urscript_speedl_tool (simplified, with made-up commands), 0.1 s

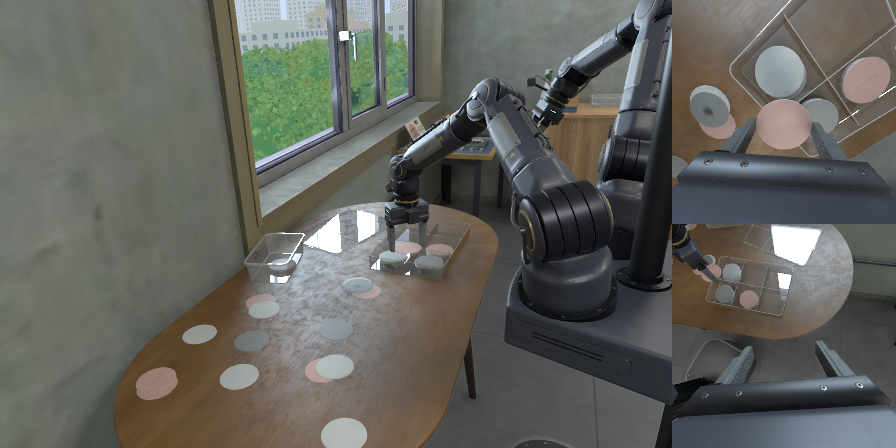R 551 335 1435, -50 86 9, 18 0 98, 88. L 163 558 1225, 0 100 0, 95 0 30, 79. Base. Camera 1398, -2 37 93, 100 6 0

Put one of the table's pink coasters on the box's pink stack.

right: speedl(in_tool([0.000, 0.000, 0.000, 0.00, 0.00, 0.00]), a=5)
right: rq_move(50)
left: speedl(in_tool([0.096, 0.207, -0.002, 0.00, 0.00, 0.00]), a=5)
left: rq_move(75)
set_base([0.000, 0.000, 0.00])
